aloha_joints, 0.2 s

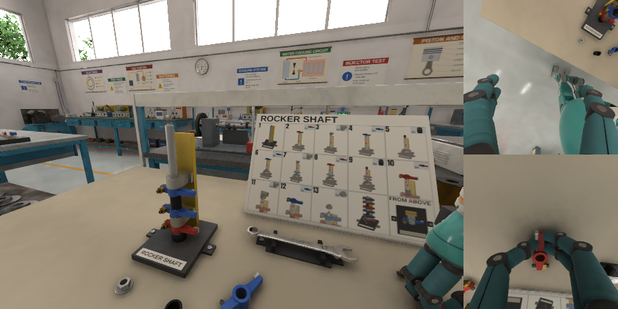R joints 68 72 -78 115 72 -69 -26, 405 -269 18, 8 -1 -100, 3 100 0, 5, tips 0 -11 144, 12 10 146, -12 11 146. L joints 91 115 -54 126 -58 102 -42, 271 381 343, 0 1 -100, 16 -99 -1, 126, tips 0 75 145, 12 -74 147, -12 -74 147. Torso joints 480. Base. Head 5 15. Camera 201 8 283, 96 8 -26, 9 -100 0
[1.580, 2.003, -0.948, 2.199, -1.017, 1.773, -0.733, 1.00, 0.000, 0.075, 0.145, 0.012, -0.074, 0.147, -0.012, -0.074, 0.147, 1.186, 1.252, -1.357, 2.013, 1.265, -1.202, -0.456, 0.04, 0.000, -0.011, 0.144, 0.012, 0.010, 0.146, -0.012, 0.011, 0.146, 0.480, 0.000, 0.000, 0.000, 0.086, 0.260]

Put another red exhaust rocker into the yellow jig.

[1.580, 2.004, -0.948, 2.199, -1.017, 1.773, -0.734, 1.00, 0.000, 0.075, 0.145, 0.012, -0.074, 0.147, -0.012, -0.074, 0.147, 1.199, 1.266, -1.347, 2.029, 1.281, -1.216, -0.456, 0.00, 0.000, 0.016, 0.128, 0.012, -0.010, 0.136, -0.012, -0.013, 0.134, 0.480, 0.000, 0.000, 0.000, 0.085, 0.260]
